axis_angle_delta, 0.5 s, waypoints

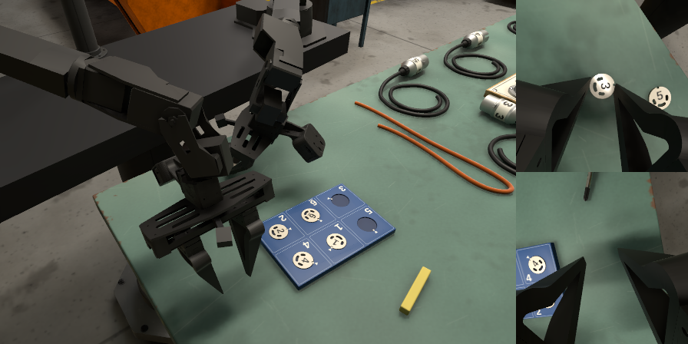R 568 -168 53, 34 -5 -94, -13 -99 0, 38. L 376 -2 12, -35 -21 -91, -50 87 -1, 27. Camera 786 -318 444, -56 51 -66, 68 73 -2

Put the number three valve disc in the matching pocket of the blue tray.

right position: 0.0 0.0 0.0; gripper: 3.8
left position: 0.1 -0.1 1.6; rotation: 0.06 -0.04 1.00 2.4; gripper: 2.4
